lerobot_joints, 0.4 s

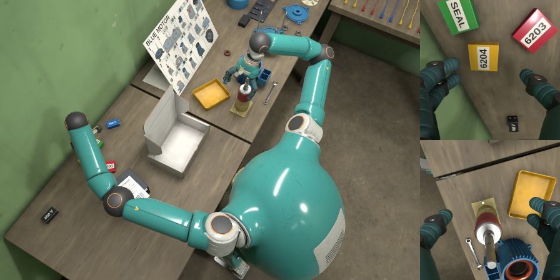R joints 73 94 -11 124 116 -100 60, 391 -273 1002, 8 21 -97, 100 -3 8, 97, tips 0 -58 146, 12 57 146, -12 57 147. L joints 107 51 -57 52 73 -98 15, 688 289 883, 8 11 -99, -99 14 -6, 76, tips 0 47 146, 12 -46 147, -12 -46 147. Torso joints 372. Base. Camera 16 449 2086, 26 -38 -89, -77 -63 5
{"right_j1.pos": 72.8, "right_j2.pos": 93.6, "right_j3.pos": -10.6, "right_j4.pos": 123.9, "right_j5.pos": 116.1, "right_j6.pos": -99.9, "right_j7.pos": 59.5, "right_grip.pos": 77, "right_thumb_x.pos": 0.0, "right_thumb_y.pos": -57.8, "right_thumb_z.pos": 145.7, "right_index_x.pos": 11.5, "right_index_y.pos": 56.8, "right_index_z.pos": 146.5, "right_middle_x.pos": -11.5, "right_middle_y.pos": 56.6, "right_middle_z.pos": 146.7, "left_j1.pos": 106.7, "left_j2.pos": 50.7, "left_j3.pos": -57.2, "left_j4.pos": 52.3, "left_j5.pos": 72.9, "left_j6.pos": -98.3, "left_j7.pos": 15.1, "left_grip.pos": 61, "left_thumb_x.pos": 0.0, "left_thumb_y.pos": 47.5, "left_thumb_z.pos": 145.6, "left_index_x.pos": 11.5, "left_index_y.pos": -45.8, "left_index_z.pos": 146.5, "left_middle_x.pos": -11.5, "left_middle_y.pos": -46.1, "left_middle_z.pos": 147.0, "t1.pos": 371.6, "forward.pos": 0.0, "left.pos": 0.0, "turn_left.pos": 0.0}

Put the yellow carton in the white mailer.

{"right_j1.pos": 72.7, "right_j2.pos": 93.6, "right_j3.pos": -10.6, "right_j4.pos": 123.9, "right_j5.pos": 116.1, "right_j6.pos": -99.9, "right_j7.pos": 59.5, "right_grip.pos": 77, "right_thumb_x.pos": 0.0, "right_thumb_y.pos": -57.7, "right_thumb_z.pos": 145.8, "right_index_x.pos": 11.5, "right_index_y.pos": 56.5, "right_index_z.pos": 147.3, "right_middle_x.pos": -11.5, "right_middle_y.pos": 56.2, "right_middle_z.pos": 147.0, "left_j1.pos": 106.2, "left_j2.pos": 50.1, "left_j3.pos": -57.7, "left_j4.pos": 51.8, "left_j5.pos": 71.8, "left_j6.pos": -97.2, "left_j7.pos": 15.1, "left_grip.pos": 62, "left_thumb_x.pos": 0.0, "left_thumb_y.pos": 47.7, "left_thumb_z.pos": 145.6, "left_index_x.pos": 11.5, "left_index_y.pos": -46.8, "left_index_z.pos": 146.5, "left_middle_x.pos": -11.5, "left_middle_y.pos": -46.1, "left_middle_z.pos": 147.0, "t1.pos": 371.7, "forward.pos": 0.0, "left.pos": -0.2, "turn_left.pos": 0.0}
